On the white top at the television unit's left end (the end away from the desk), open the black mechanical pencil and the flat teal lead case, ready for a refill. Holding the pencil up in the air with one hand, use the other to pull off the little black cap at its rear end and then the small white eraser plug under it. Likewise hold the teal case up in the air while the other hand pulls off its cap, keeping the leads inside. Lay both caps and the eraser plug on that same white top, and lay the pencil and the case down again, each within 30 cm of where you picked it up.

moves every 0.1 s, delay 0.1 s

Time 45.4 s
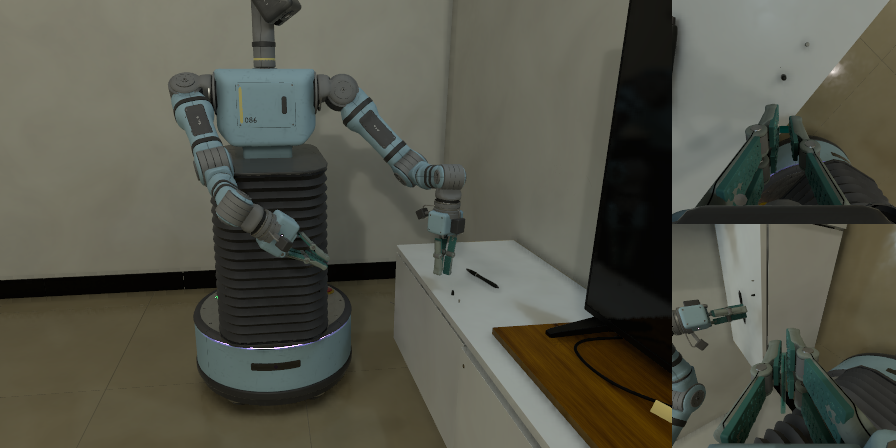C517 R488603525574559532442580486004e423558561 L565623558496600498429496430011e551569617

L504523502
L500514500500500498500
L498506500
hold
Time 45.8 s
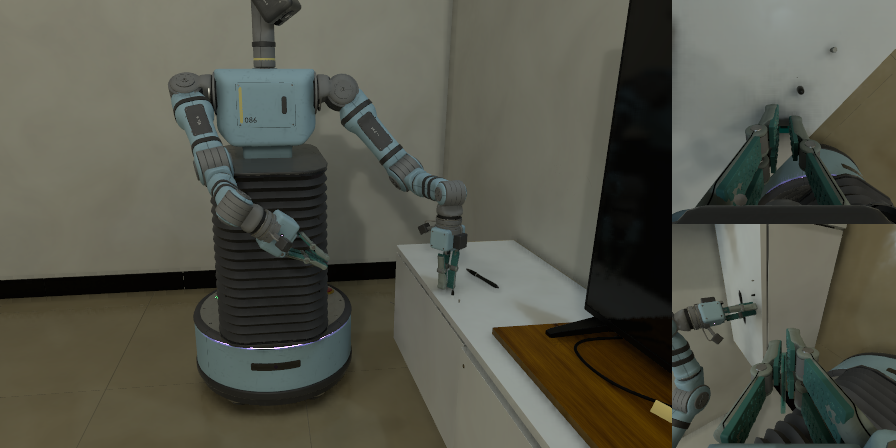C517 R488603525574559532442580486004e423557561 L567632558499600500429500429011e547572615

hold
hold
L500500499500500500514
hold
hold
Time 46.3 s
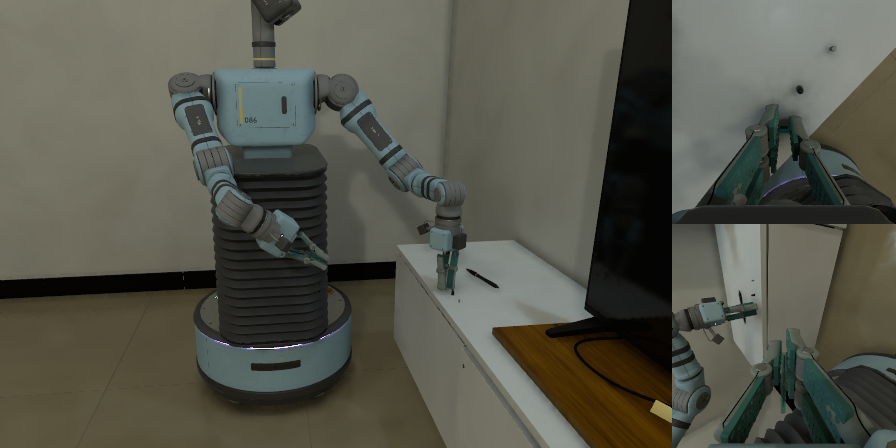C517 R488603525574559532442580486004e423557561 L566632558500600500429500429012e547572615

hold
L500494500
L500483500
L493473498499501501500
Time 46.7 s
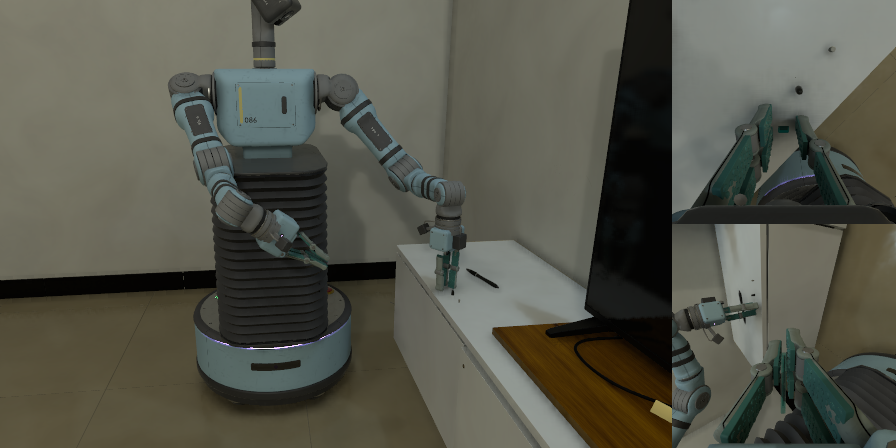C517 R488603525574559532442580486004e423557561 L566631558500600500429500429025e547572615

L480470495497503504500
L466472492496505508500
L455476489495506510500
L449479487494507512500
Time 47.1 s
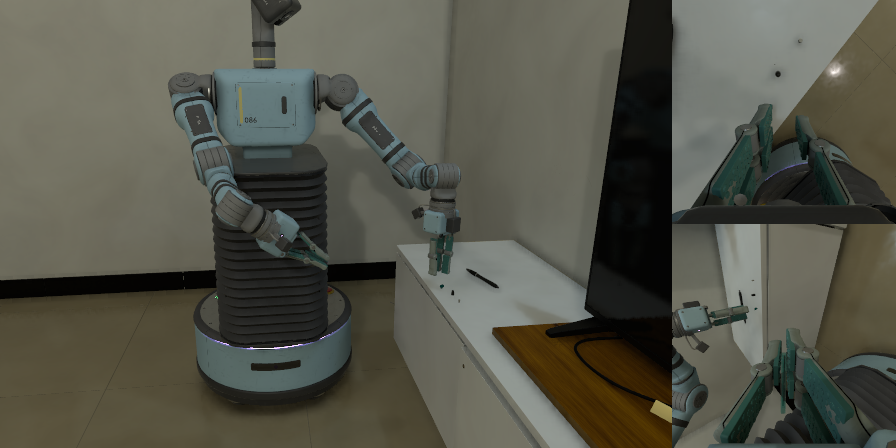C517 R488603525574559532442580486004e423557561 L559619556496600496427494432025e549570617

L448480486493508512500
L448480486493508512500
L447480486494508512500
L447480486494507513500
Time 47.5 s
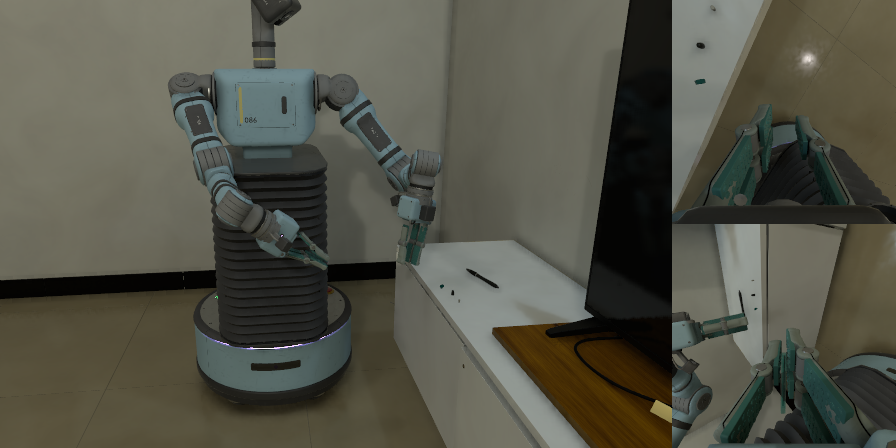C517 R488603525574559532442580486004e423557561 L538611551481597488422477441025e545574615

L447479487493507513500
L447479487493508512500
L447479487493508512500
L446479486493508512500
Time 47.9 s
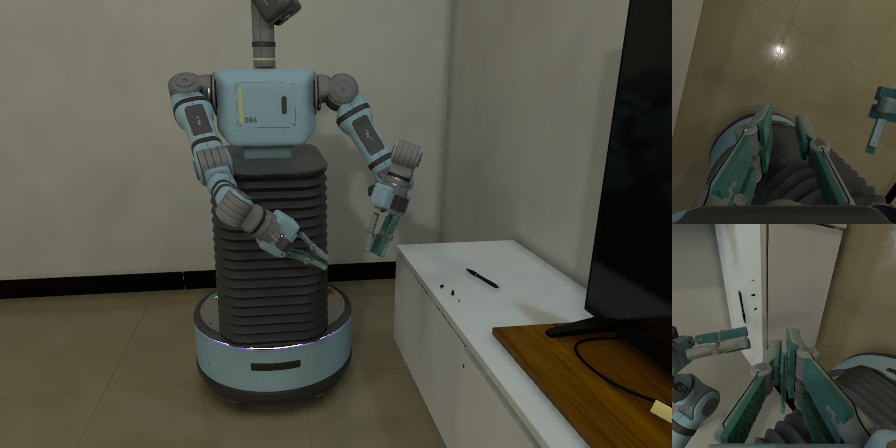C517 R488603525574559532442580486004e423557561 L517602545465592482422460452025e536578609

L448479486493508512500
L452486487494507511500
L460497489495505508500
L470508491497503505500
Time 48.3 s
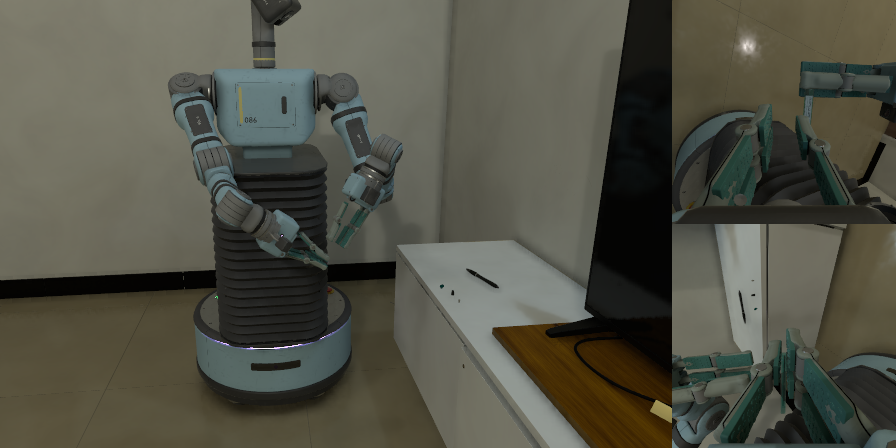C517 R488603525574559532442580486004e423557561 L497595540450584478424445465025e523581602

L480514494
L488512496
L495506498
hold
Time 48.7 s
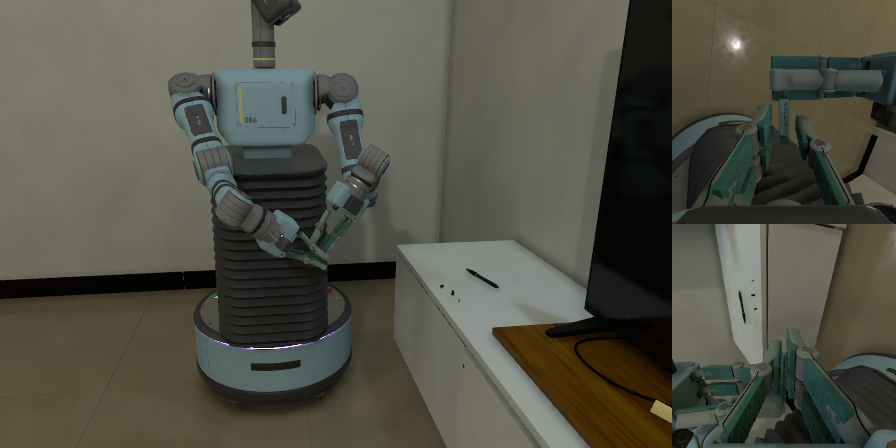C517 R488603525574559532442580486004e423557561 L487599537446581478426441468025e513583601

hold
hold
L500500500500500500475
hold
hold
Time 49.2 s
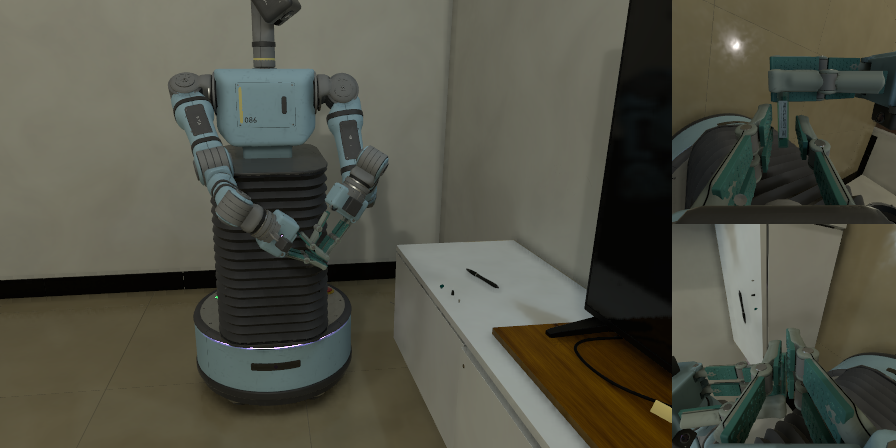C517 R488603525574559532442580486004e423557561 L487600537446581477426441468023e513584601

hold
hold
hold
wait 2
R500500501500500500520
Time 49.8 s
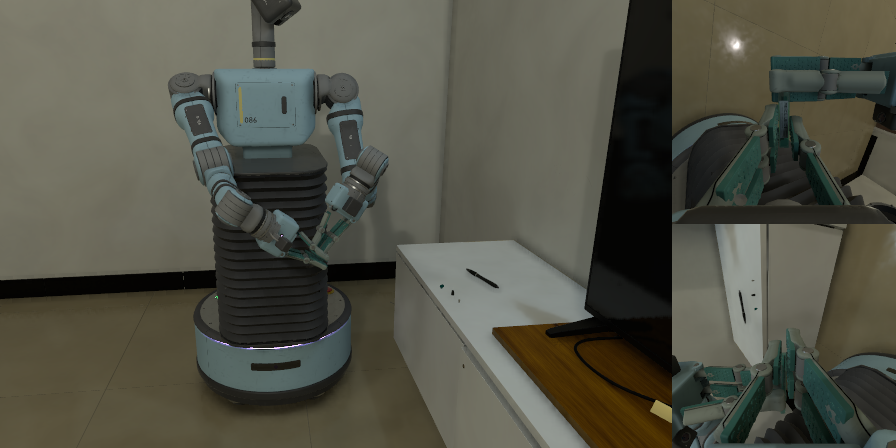C517 R488603525574559532442580486004e423557561 L487600537446581477426441468011e513584601

hold
hold
R500500500
hold
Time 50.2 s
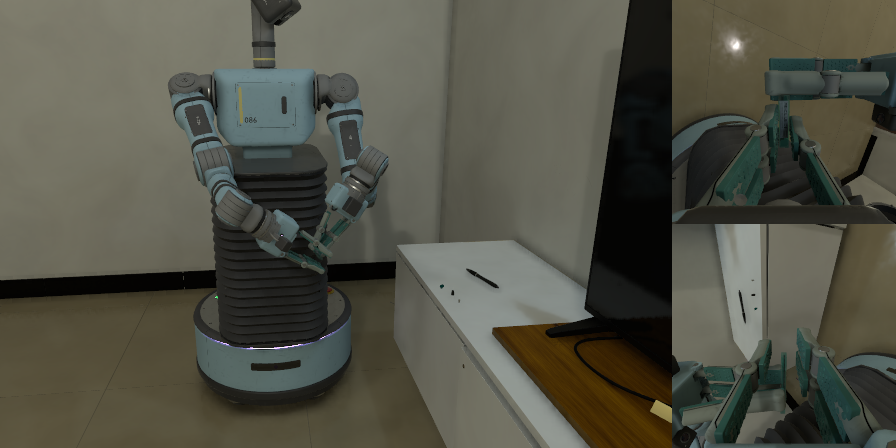C517 R488603525574559532442580486026e423558561 L487600537446581477426441468011e513584601

hold
R495496498
R488490495
R482486493 L505503502
R481486493 L514508506500499499500
